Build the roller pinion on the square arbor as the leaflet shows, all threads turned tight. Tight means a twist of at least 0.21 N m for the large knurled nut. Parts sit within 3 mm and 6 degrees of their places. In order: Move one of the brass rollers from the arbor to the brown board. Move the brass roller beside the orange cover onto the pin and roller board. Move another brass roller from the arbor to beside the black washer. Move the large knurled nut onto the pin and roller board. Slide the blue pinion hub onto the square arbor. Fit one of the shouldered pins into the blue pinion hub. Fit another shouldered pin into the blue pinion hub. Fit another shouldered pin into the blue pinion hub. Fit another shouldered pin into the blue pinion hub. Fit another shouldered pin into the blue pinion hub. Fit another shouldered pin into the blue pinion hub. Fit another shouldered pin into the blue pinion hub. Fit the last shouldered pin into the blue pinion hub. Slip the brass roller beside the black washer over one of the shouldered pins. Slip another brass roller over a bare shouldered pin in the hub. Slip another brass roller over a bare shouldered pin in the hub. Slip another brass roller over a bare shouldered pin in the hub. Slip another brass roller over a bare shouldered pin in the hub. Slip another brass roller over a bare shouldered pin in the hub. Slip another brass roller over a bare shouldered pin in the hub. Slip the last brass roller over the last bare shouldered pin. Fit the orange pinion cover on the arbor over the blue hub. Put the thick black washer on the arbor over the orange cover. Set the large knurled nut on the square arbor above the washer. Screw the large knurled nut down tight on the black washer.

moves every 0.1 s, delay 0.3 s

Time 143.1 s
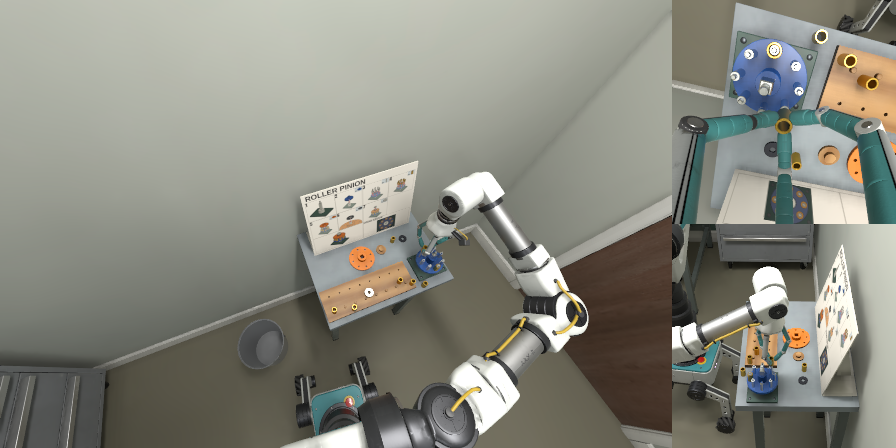C559 R577699348500600500400500491012t500488699i510506699m490506699e631658284

R500499498
hold
hold
hold
hold
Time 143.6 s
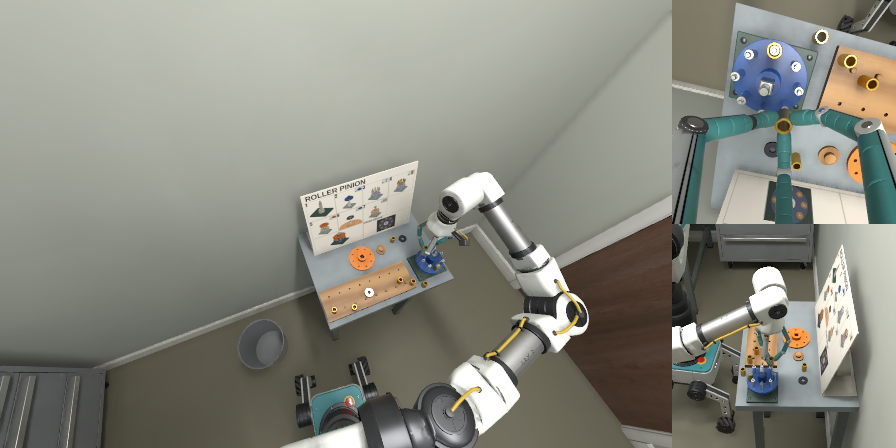C559 R577699348500600500400500491012t500488699i510506699m490506699e631658284

R499499498
R498501497
R498503497
R498505498
R499506498
R499506499
R499506499i488490495m512490495
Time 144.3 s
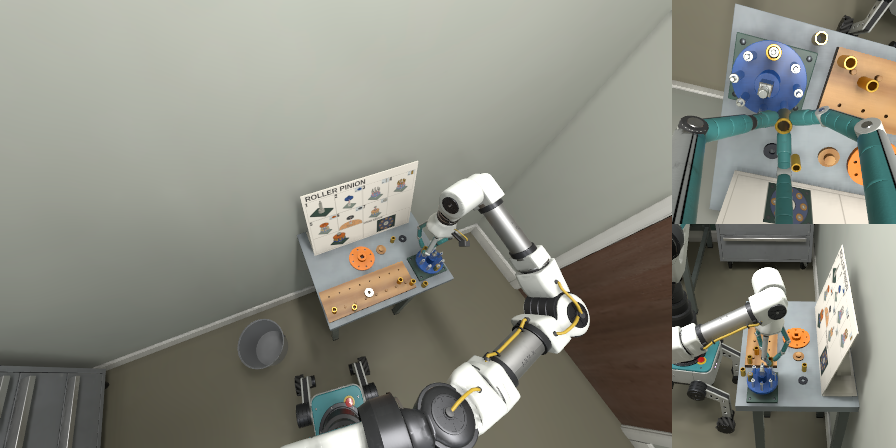C559 R577700347500600500400500491012t500488699i510506699m490506699e631658283

R499506499
R499506499
R499506498
R499506499
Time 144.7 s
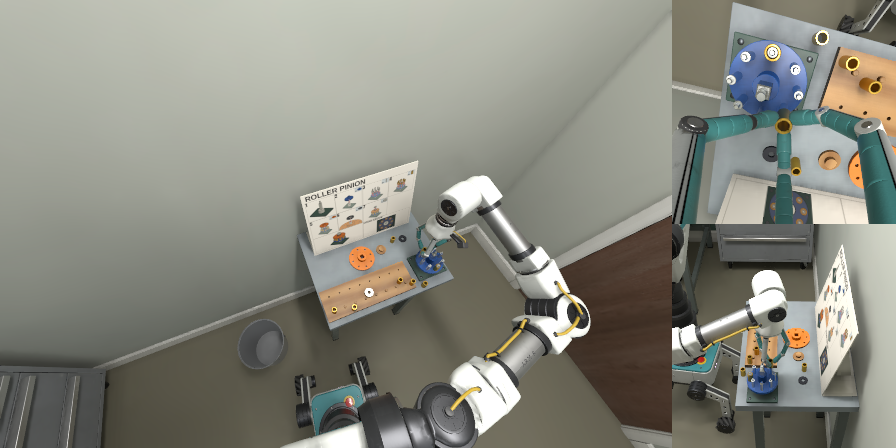C559 R577703347500600500400500491012t500488699i511506699m490506699e631658283

R499506499
R499506499
R499506499
R500506498
